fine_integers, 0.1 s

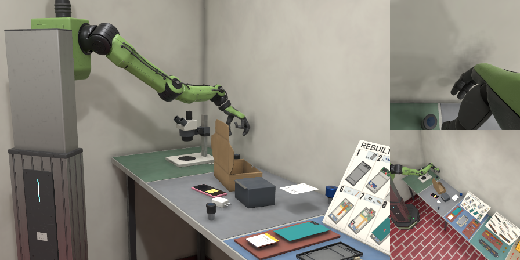R 526 -615 160, -1 -1 -100, 25 -97 1, 51, tips 15 14 124, 23 80 126, 6 80 125, -10 40 66. Base. Camera -1427 -1038 561, 93 30 -19, 31 -95 0
52626,-61510,16004,31082,3957,-236,5105,1522,1374,12442,2327,7973,12585,631,7984,12506,-979,4026,6590,0,0,0

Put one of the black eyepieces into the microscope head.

52732,-61493,13671,31031,3919,-267,5139,1549,1361,12488,2325,7991,12586,629,8033,12551,-979,4045,6531,-2,0,3
